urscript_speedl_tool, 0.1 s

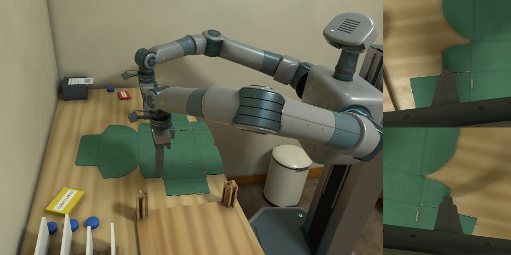R -151 675 1214, 0 100 0, -23 0 97, 0. L -65 675 864, 0 100 0, -23 0 97, 0. Base. Camera 711, 3 51 86, 100 -7 0

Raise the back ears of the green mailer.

speedl(in_tool([0.006, 0.048, 0.015, 0.00, 0.00, 0.00]), a=5) # right
rq_move(255) # right
speedl(in_tool([0.004, -0.054, 0.016, -0.01, 0.02, 0.00]), a=5) # left
rq_move(255) # left
set_base([0.000, 0.000, 0.00])
